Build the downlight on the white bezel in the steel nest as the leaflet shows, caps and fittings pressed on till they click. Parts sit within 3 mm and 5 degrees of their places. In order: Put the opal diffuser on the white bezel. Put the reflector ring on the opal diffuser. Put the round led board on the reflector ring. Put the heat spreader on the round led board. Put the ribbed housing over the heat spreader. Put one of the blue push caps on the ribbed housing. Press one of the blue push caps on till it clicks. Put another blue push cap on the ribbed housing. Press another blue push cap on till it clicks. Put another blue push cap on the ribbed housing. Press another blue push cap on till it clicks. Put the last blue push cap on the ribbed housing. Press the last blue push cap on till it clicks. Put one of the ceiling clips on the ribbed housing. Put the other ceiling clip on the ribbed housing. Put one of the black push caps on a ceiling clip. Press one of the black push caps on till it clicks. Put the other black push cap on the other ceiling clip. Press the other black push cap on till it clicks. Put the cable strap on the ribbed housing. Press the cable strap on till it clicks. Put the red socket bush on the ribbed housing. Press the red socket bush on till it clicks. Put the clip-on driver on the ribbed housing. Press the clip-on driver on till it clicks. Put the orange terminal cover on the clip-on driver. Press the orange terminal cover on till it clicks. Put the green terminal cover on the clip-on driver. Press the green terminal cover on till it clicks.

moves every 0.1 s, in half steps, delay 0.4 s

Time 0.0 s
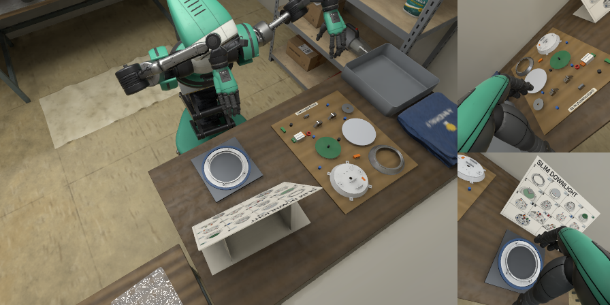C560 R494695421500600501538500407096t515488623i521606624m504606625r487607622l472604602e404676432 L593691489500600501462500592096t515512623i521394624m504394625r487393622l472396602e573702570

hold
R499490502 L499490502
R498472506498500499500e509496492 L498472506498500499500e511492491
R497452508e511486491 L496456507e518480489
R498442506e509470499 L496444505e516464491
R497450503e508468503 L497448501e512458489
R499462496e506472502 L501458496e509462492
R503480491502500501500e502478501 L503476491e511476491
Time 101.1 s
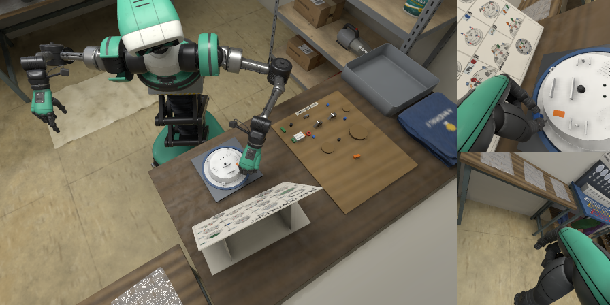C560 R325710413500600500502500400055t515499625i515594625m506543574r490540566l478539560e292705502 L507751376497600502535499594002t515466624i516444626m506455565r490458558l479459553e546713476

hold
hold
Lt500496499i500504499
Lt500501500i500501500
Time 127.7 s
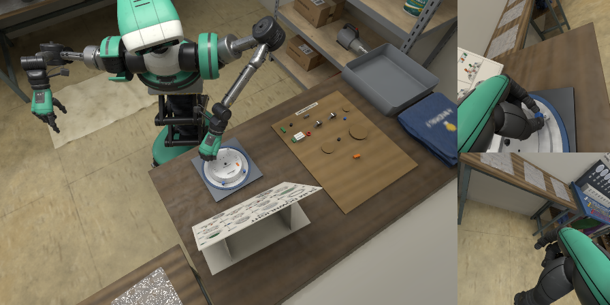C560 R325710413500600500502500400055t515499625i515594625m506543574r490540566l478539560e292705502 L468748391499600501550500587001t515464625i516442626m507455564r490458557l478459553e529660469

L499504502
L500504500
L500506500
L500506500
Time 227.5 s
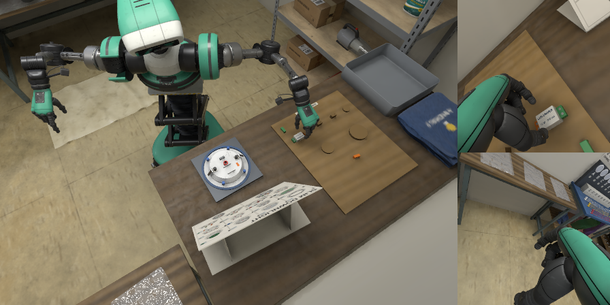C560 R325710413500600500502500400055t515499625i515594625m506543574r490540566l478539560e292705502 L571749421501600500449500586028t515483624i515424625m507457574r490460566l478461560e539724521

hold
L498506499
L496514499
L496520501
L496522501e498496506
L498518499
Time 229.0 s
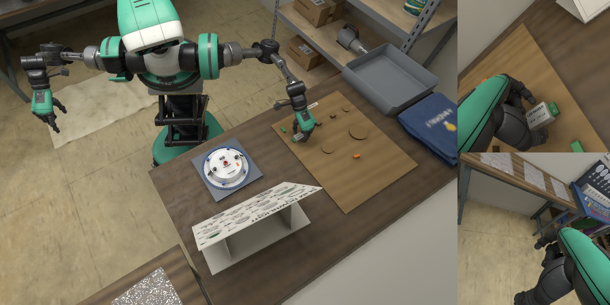C560 R325710413500600500502500400055t515499625i515594625m506543574r490540566l478539560e292705502 L570755421501600501448500586028t515483624i515424625m507457574r490460566l478461560e538724523

Li500503500
Lt500496500i500503500
Lt500496500i500503500
Lt500501500i500504500
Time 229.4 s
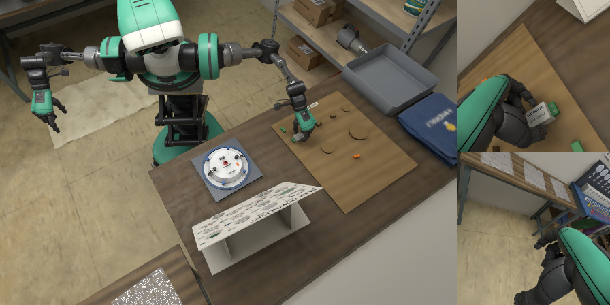C560 R325710413500600500502500400055t515499625i515594625m506543574r490540566l478539560e292705502 L570755421501600501448500586019t515476624i515429625m507457574r490460566l478461560e538724523

Lt500497499i500502499
Lt500493498i500506499m500500498r500499498l500500498
Lt501487497i501509498m500500497r500500497l501500497
Lm500500497
Li501510497m500500497r500500497l501499497
Li501511497m500500497r500500497
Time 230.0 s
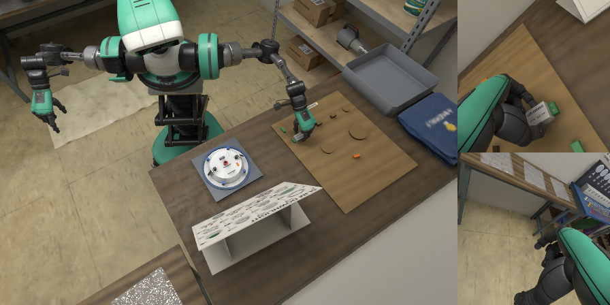C560 R325710413500600500502500400055t515499625i515594625m506543574r490540566l478539560e292705502 L570755421501600501448500586015t515474624i515432625m507457574r490460566l478461560e538724523

Lm500500497l501499498
Lm500500497r500500497l500500498
L500492500
L500478500m500500497r500499497l500500498
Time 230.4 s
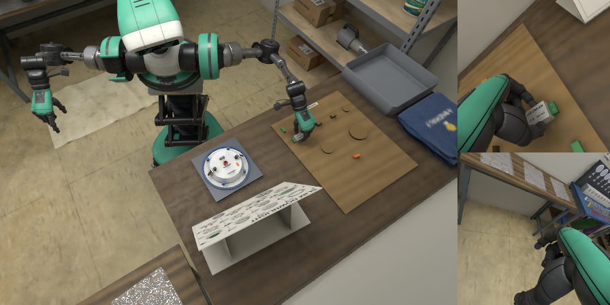C560 R325710413500600500502500400055t515499625i515594625m506543574r490540566l478539560e292705502 L570755421501600501448500586013t515472624i515432625m507456570r490460562l479461556e538724523

L497458497
L489442494m500500497r500499498l500499498
L470436483
L445438471
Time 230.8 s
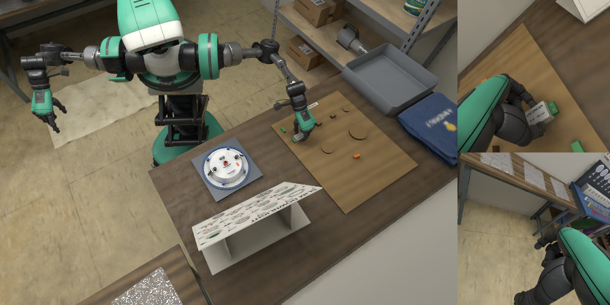C560 R325710413500600500502500400055t515499625i515594625m506543574r490540566l478539560e292705502 L570754421501600500448500586013t515473624i515432625m507456567r490460559l479460554e538724522

L424450457502502501500i502510498m500499499r500499499l500499499
L411472453e522472461
L406488449e521466457
L404494448t500489497r499499499e520468448
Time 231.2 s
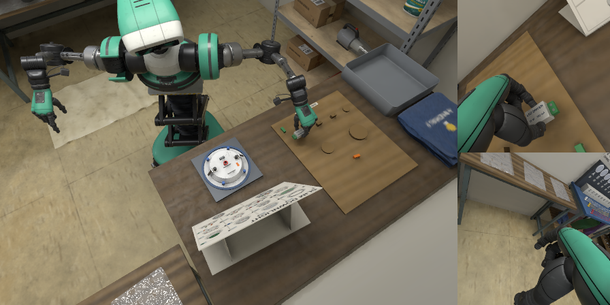C560 R325710413500600500502500400055t515499625i515594625m506543574r490540566l478539560e292705502 L566743419501600500448501586013t515473624i515432625m507456564r490459557l478459552e541722518

L404494448e519464439
L404494448499500502500e518460436
L404494448
L404496448
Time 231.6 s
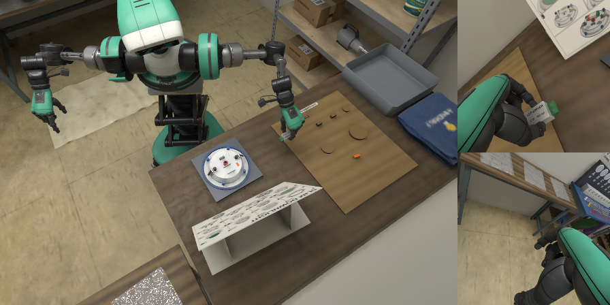C560 R325710413500600500502500400055t515499625i515594625m506543574r490540566l478539560e292705502 L547737409501600501449500586014t515472624i516432625m507455563r490458556l478458551e545716508

L404494448
L406494449
L406494449497502501500
L406494447
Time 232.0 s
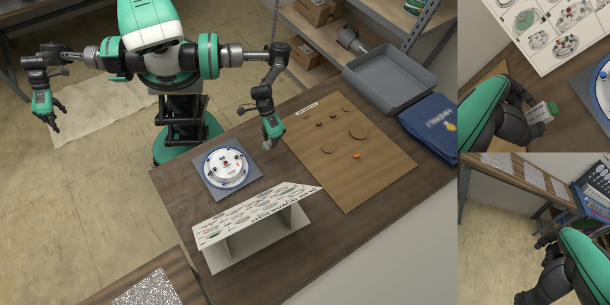C560 R325710413500600500502500400055t515499625i515594625m506543574r490540566l478539560e292705502 L527737398501600501449500586013t514472624i516432625m507455563r490457556l478458551e548707493

L411500451e473456411
L420508456e469468418
L438520466
L461528478t502490498i501511497
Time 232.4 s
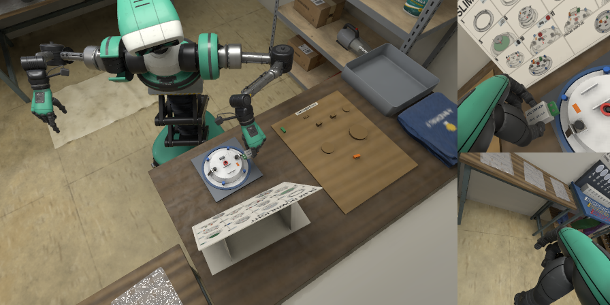C560 R325710413500600500502500400055t515499625i515594625m506543574r490540566l478539560e292705502 L507736387500600500450500586013t514472624i516432625m507455563r490457556l478458551e546696475

L482528492
L495518496
L500508500
hold
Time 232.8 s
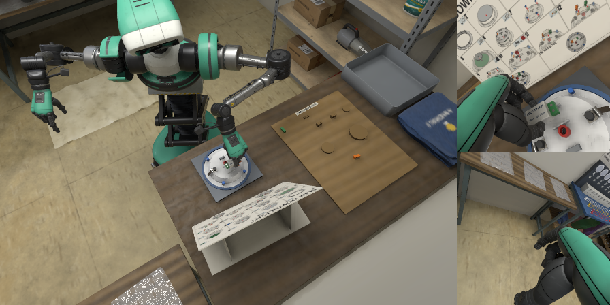C560 R325710413500600500502500400055t515499625i515594625m506543574r490540566l478539560e292705502 L492738378500600500450500586013t514472624i516432625m507455563r490457556l478458551e540691461

hold
hold
L499502502
L499504502501500503500
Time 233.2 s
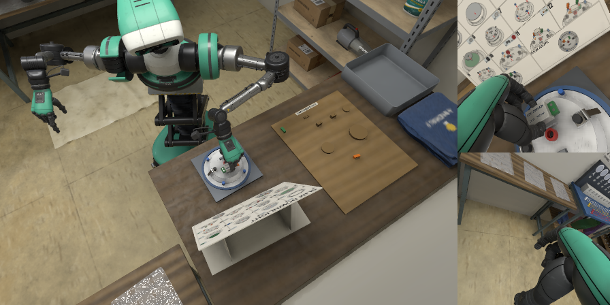C560 R325710413500600500502500400055t515499625i515594625m506543574r490540566l478539560e292705502 L491742377500600499450500587014t515473624i515433625m507455563r490457556l478458551e540691461

L499506502501500504500
L499506502e500494506
L499506502e497492501
L500504500e499492502
L500506500
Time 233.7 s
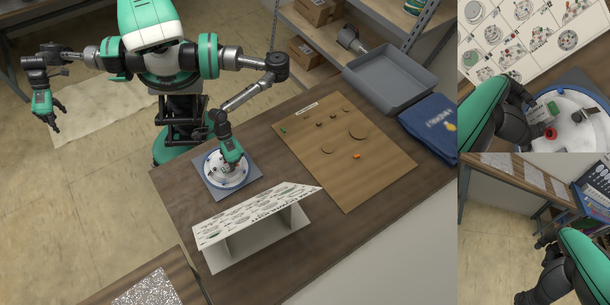C560 R325710413500600500502500400055t515499625i515594625m506543574r490540566l478539560e292705502 L491743378498600500450499587014t515473624i515433625m507455563r490457556l478458551e540691461

L500502500
L499504502
L499504502
L500504500
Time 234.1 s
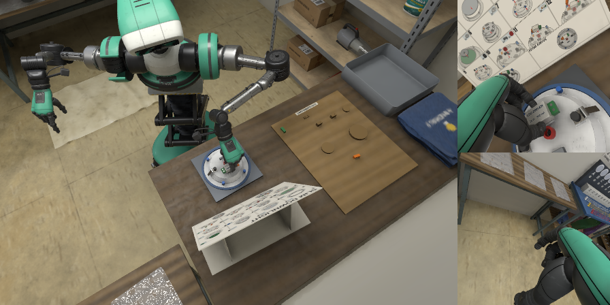C560 R325710413500600500502500400055t515499625i515594625m506543574r490540566l478539560e292705502 L491744378498600499450499587014t515473624i515433625m507455563r490457556l478458551e540690461

L500504500
L500504500
hold
hold
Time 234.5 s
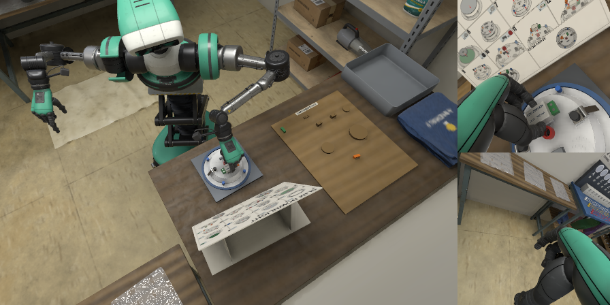C560 R325710413500600500502500400055t515499625i515594625m506543574r490540566l478539560e292705502 L490745378498600499450499587014t515473624i515433625m507455563r490457556l478458551e540690461

L500500500
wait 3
Lt500489497
hold
hold
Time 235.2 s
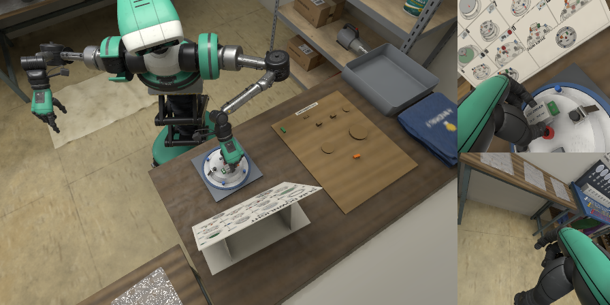C560 R325710413500600500502500400055t515499625i515594625m506543574r490540566l478539560e292705502 L490745378498600500450499587014t515473624i515433625m507455563r490457556l478458551e540690461

L500498500
Lt500494499i501506499
Lt500499500i500501500
Lt500501500i500499500
Lt500502500i500498500
Lt500502500i500498500
Lt500503500i500498500
Lt500507500i500495500m500501504r500502502l500501501
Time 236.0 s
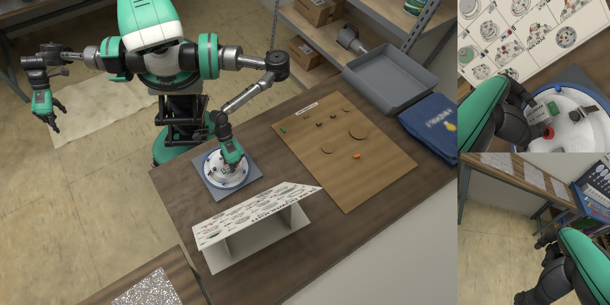C560 R325710413500600500502500400055t515499625i515594625m506543574r490540566l478539560e292705502 L490745378498600500450499587015t515474624i515432625m507455563r490457556l478458551e540690461

Lm500501507r500502506l501502506
Lm500502507r500501505l500501504
Lm499500506r500500503l500501503
L500494500m499500504r500500505l501501503
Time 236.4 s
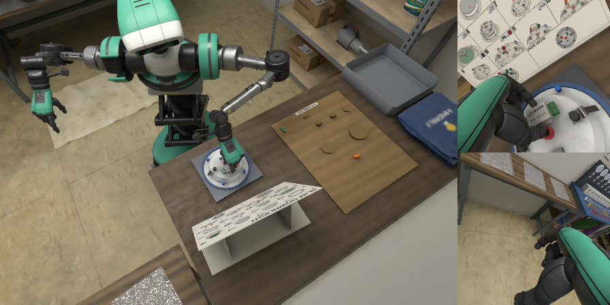C560 R325710413500600500502500400055t515499625i515594625m506543574r490540566l478539560e292705502 L490745378498600499450499587019t515476624i515429625m507455563r490457556l478458551e540690461

L500486500m500499503
L500480500501500498500r500500504l501501503
L499480502501500496500m500500501
L497486508502500494500r500500501l500500501
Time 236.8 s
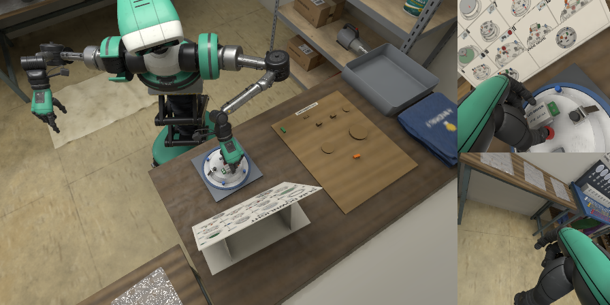C560 R325710413500600500502500400055t515499625i515594625m506543574r490540566l478539560e292705502 L490745378498600499450499587026t515482624i515425625m506457571r490459561l478460555e540690461

L491492520
L486498529l500499501
L485500531
L488504523
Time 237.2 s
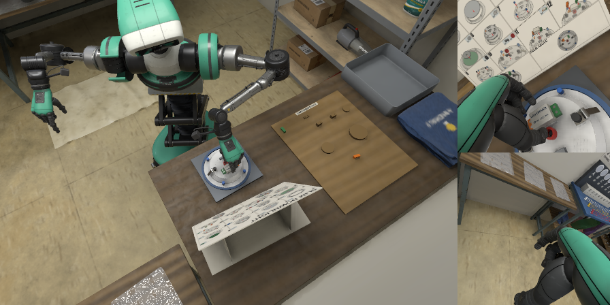C560 R325710413500600500502500400055t515499625i515594625m506543574r490540566l478539560e292705502 L490742378499600500450500587026t515482624i515425625m506457574r490459565l479462559e539689461

L494506513
L499510504500500500500
L500516500
L500520500
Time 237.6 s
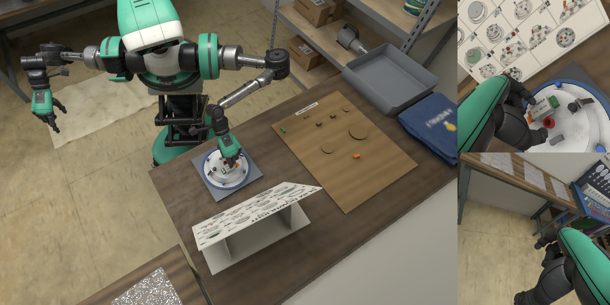C560 R325710413500600500502500400055t515499625i515594625m506543574r490540566l478539560e292705502 L488741383501600500450500587026t515482624i515425625m506457574r490460566l478461560e540689462

L499526502
L499530502i500499501
Li500499501
L501528503
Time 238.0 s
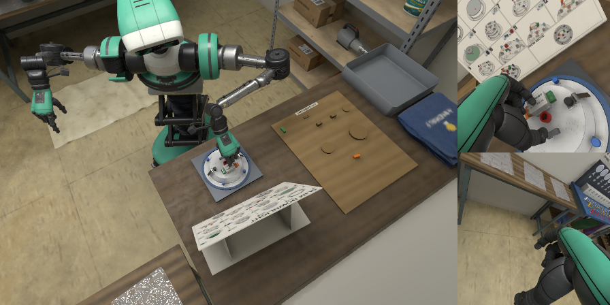C560 R325710413500600500502500400055t515499625i515594625m506543574r490540566l478539560e292705502 L487743384501600499450501587026t515482624i515426625m506457574r490460566l478461560e540689462

Li501498501
hold
L501522503i501498502
L502512501i501498502
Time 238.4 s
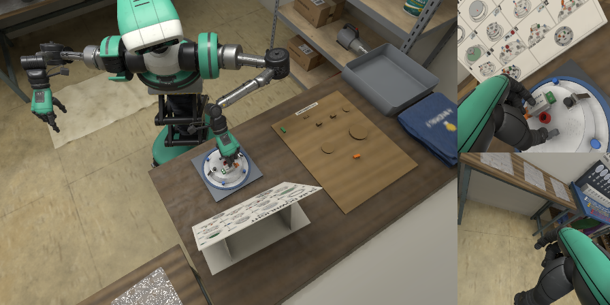C560 R325710413500600500502500400055t515499625i515594625m506543574r490540566l478539560e292705502 L487743384502600497450504586026t515482624i514426625m506457574r490460566l478461560e540689462

L508496503i501498502
L519476506
L544460513504498501500i500498500
L572460525502492501500i499501499
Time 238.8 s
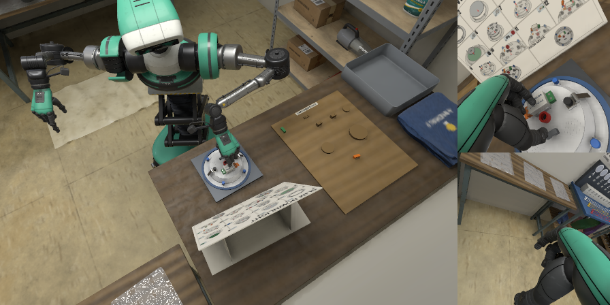C560 R325710413500600500502500400055t515499625i515594625m506543574r490540566l478539560e292705502 L487743384502600497450503586026t515482624i515425626m506457574r490460566l478461560e540689462

L594474534500486500500
L606488536500478500500
L610494536500474500500
L610496536500472500500
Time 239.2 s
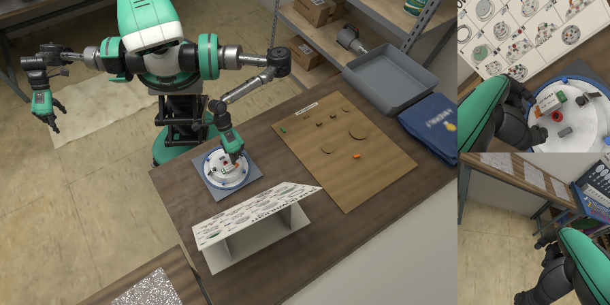C560 R325710413500600500502500400055t515499625i515594625m506543574r490540566l478539560e292705502 L496737387501600500448501585027t515482624i516423626m506457574r490460566l478461560e543691470

L610496537501472498500
L612496536501472498500
L609496535501470498500e501532547
L603494533501470498500e498522537
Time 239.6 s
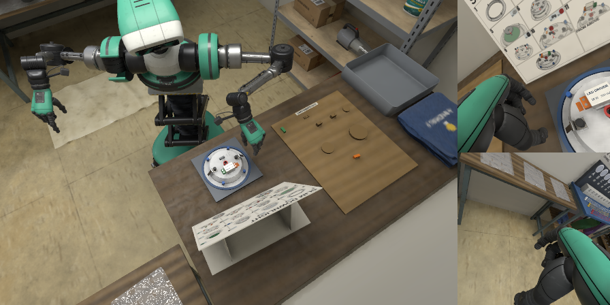C560 R325710413500600500502500400055t515499625i515594625m506543574r490540566l478539560e292705502 L518735394500600499434501575026t515482624i515424626m506457574r490460566l478461560e548702485

L591496529501470498500
L574496523501472498500
L556498517501474498500
L535498510501480498500
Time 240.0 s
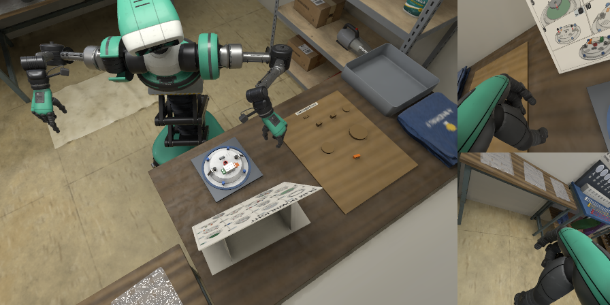C560 R325710413500600500502500400055t515499625i515594625m506543574r490540566l478539560e292705502 L540734402501600500420501560027t515482624i515424626m506457574r490460566l478461560e548709495

L519498506500486500500
hold
L502500501
hold
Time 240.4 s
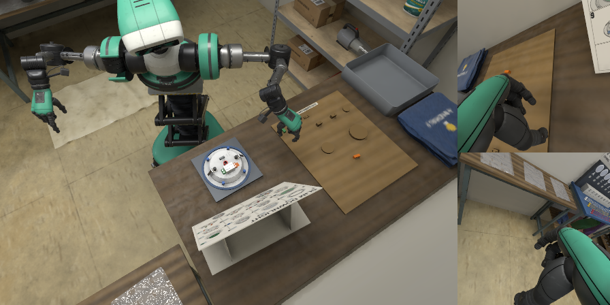C560 R325710413500600500502500400055t515499625i515594625m506543574r490540566l478539560e292705502 L553734406501600500411501545027t515482624i515424626m506457574r490460566l478461560e547711497

L500500500
B500503498
B499512489
B497525477
B496537466
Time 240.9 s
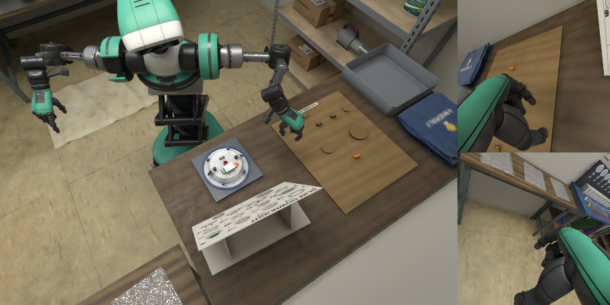C560 R325710413500600500502500400055t515499625i515594625m506543574r490540566l478539560e292705502 L554733406501600500409501542027t515482624i515424626m506457574r490460566l478461560e547711497

B496544461
B496546459
B496541462
B497532470
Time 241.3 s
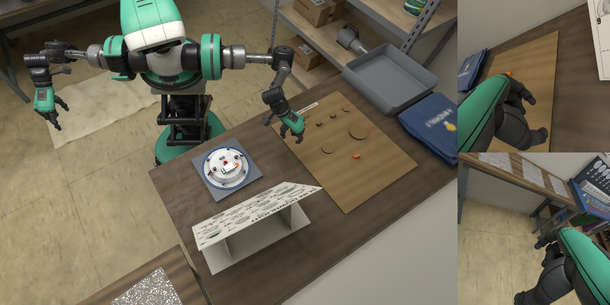C560 R328710419501600500496500400055t515499625i515594625m506543574r490540566l478539560e300705511 L556733400502600500412501548027t515482624i515424626m506457574r490460566l478461560e555711491

B498519482
hold
hold
hold
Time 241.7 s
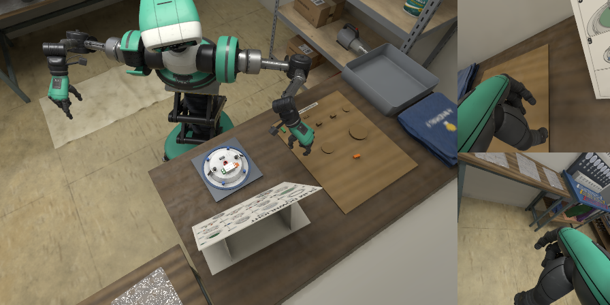C560 R337709431500600500486500401055t515499625i515594625m506543574r490540566l478539560e317705525 L561734387501600500418501557027t515482624i515424626m506457574r490460566l478461560e569711478

hold
hold
hold
hold
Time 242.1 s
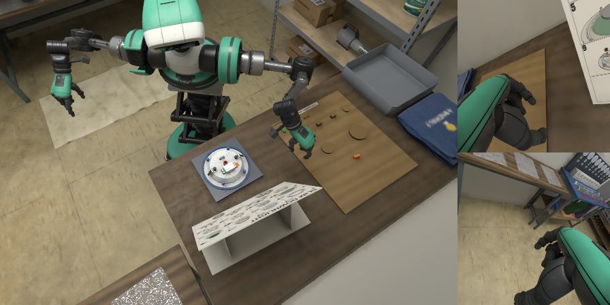C560 R336710432500600500485500401055t515499625i515594625m506543574r490540566l478539560e319705526 L560733386501600500418501558027t515482624i515424626m506457574r490460566l478461560e570711476

hold
L514500503500494500500t500499500i500501500
L530500504500486500500
L551502507500476500500
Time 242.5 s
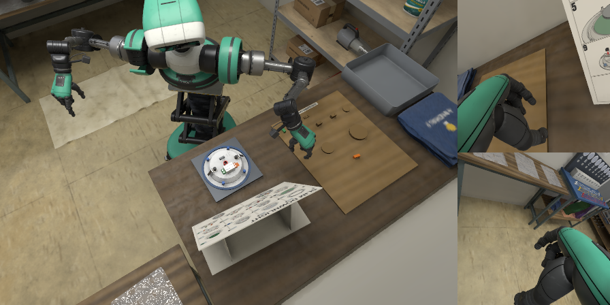C560 R337710432500600500485500401055t515499625i515594625m506543574r490540566l478539560e319705526 L561733386501600500418501558027t515482624i515424626m506457574r490460566l478461560e570711477

L564502509500470500500
L582504513500466500500
L599504515500466500500
L605504515500466500500
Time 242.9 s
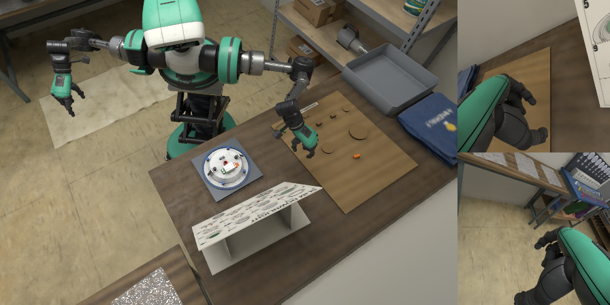C560 R337710432500600500485500401055t515499625i515594625m506543574r490540566l478539560e319705526 L566733387501600500413501550026t515481624i515425626m506457574r490460566l478461560e570711477

L607504515500466500500
L605504515501466498500
L607502515499466497500
L607502515499466497500
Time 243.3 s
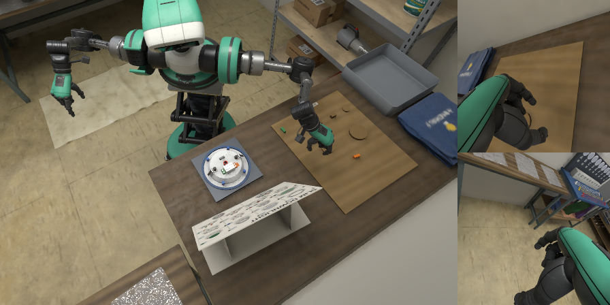C560 R337710432500600500485500401055t515499625i515594625m506543574r490540566l478539560e319705526 L585734389500600500404500528025t515481624i515425626m506457574r490460566l478461560e570712478

L605506515501466498500
L603514514501466498500
L599524513499466497500
L578542512499466497500
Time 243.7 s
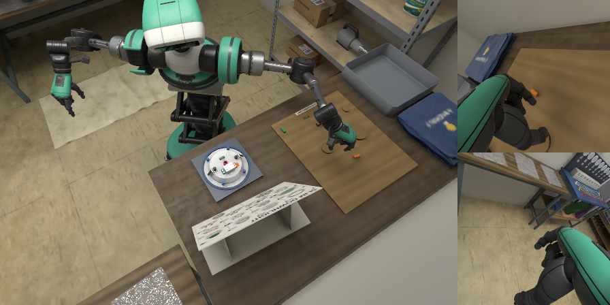C560 R337710432500600500485500401055t515499625i515594625m506543574r490540566l478539560e319705526 L607735393500600500400500504025t515481624i515425626m506457574r490460566l478461560e570711475

L554556508501468498500
L528556503501474498500
L510544501499480497500
L502528501498488499500
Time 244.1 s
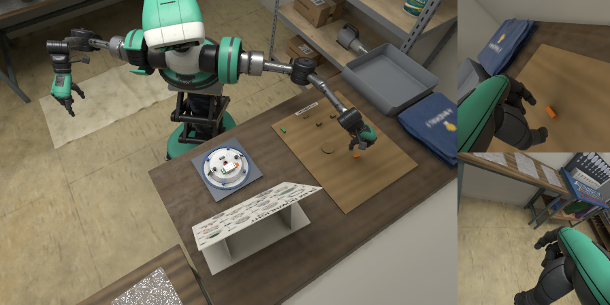C560 R337710432500600500485500401055t515499625i515594625m506543574r490540566l478539560e319705526 L626740396500600501402500480025t515481624i515425626m506457574r490460566l478461560e569706469

L500514500
L500504500500500500500
hold
hold
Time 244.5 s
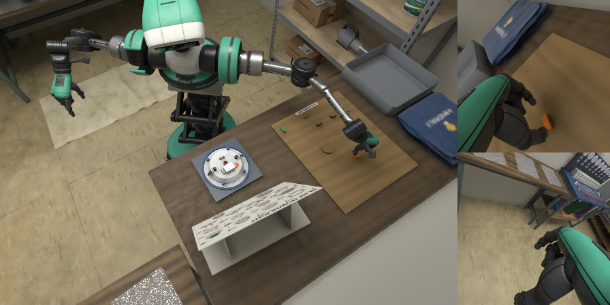C560 R337710432500600500485500401055t515499625i515594625m506543574r490540566l478539560e319705526 L630750396501600501406501466025t515481624i515425626m506457574r490460566l478461560e568704465

L496506501
L492514499
L492520499
L494520500
L496518501
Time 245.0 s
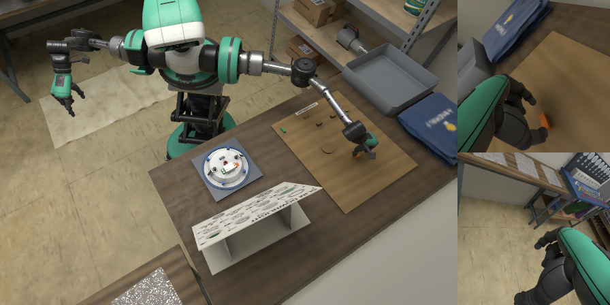C560 R337710432500600500485500401055t515499625i515594625m506543574r490540566l478539560e319705526 L630751396501600501406501466025t515481624i515425626m506457574r490460566l478461560e568704465

L498512499
L500506500
hold
hold
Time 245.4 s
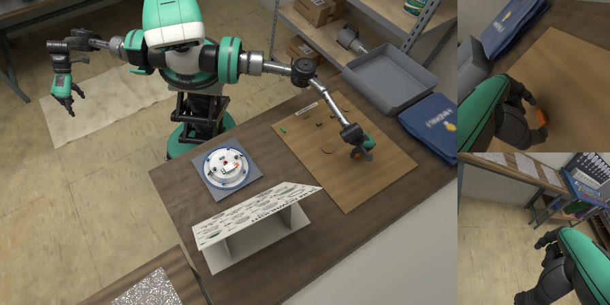C560 R337710432500600500485500401055t515499625i515594625m506543574r490540566l478539560e319705526 L628755396501600501406501466025t515481624i515425626m506457574r490460566l478461560e569704466

Lt500495500i500506500
hold
Lt500495500i500506500
Lt500495500i500507500
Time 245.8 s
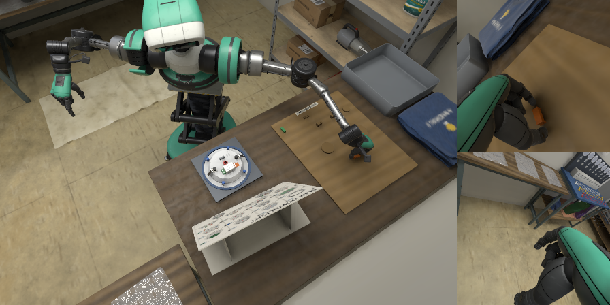C560 R337710432500600500485500401055t515499625i515594625m506543574r490540566l478539560e319705526 L628756396501600501406501466025t515481624i515425626m506457574r490460566l478461560e569705466

Lt500496500i500507500
Lt500495500i500507500
Lt500498500i500504499
Lt501494498i501507497m500500499r500500499l501500499
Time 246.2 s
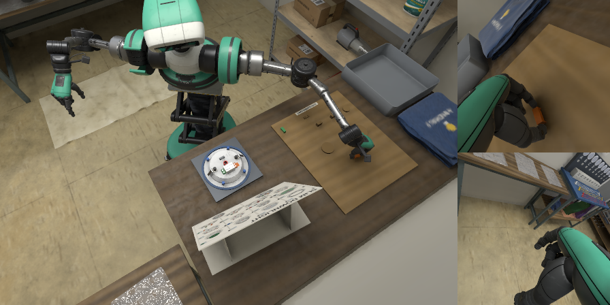C560 R337710432500600500485500401055t515499625i515594625m506543574r490540566l478539560e319705526 L628756396501600501406501466017t515476625i515432626m506457574r490460566l478461560e569705466

Lt501492498i502509497m500500497r500500497l501500497
Lt501490498
Lm500500497r500500497
Lt500491498m500500497r500500497l500500498
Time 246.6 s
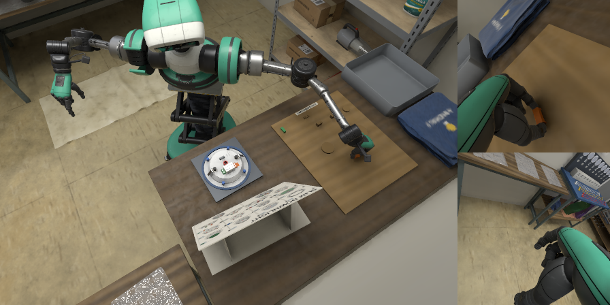C560 R337710432500600500485500401055t515499625i515594625m506543574r490540566l478539560e319705526 L628756396501600500406501466014t515475625i515435626m506457574r490460566l479461560e569705466

Li500509498m500500497l500500498
hold
Lt501492498m500500497r500499497l501499498
L500490500
L500476500
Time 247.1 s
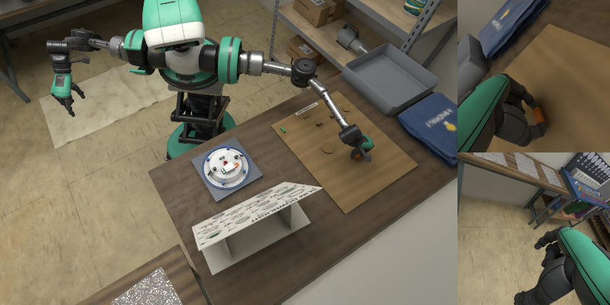C560 R337710432500600500485500401055t515499625i515594625m506543574r490540566l478539560e319705526 L628756396501600501406501466013t515474625i516435625m506457569r490460562l479461556e569705466

L496458499m500499498r500499498l500499498
L488440498
L463434496500504500500
L431438491500510500500
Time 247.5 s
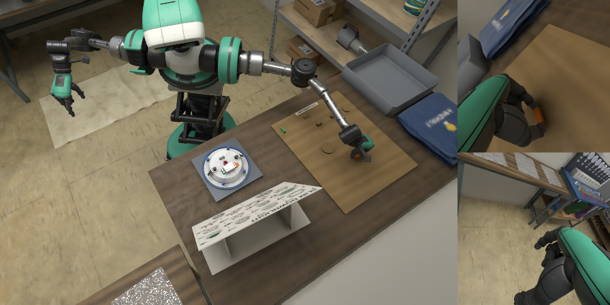C560 R337710432500600500485500401055t515499625i515594625m506543574r490540566l478539560e319705526 L628755396501600501406501466013t515474624i515436626m506457566r490459559l479460554e569704466

L406454489502518501500
L390474488502526501500
L386490488502532501500
L384496488502534501500
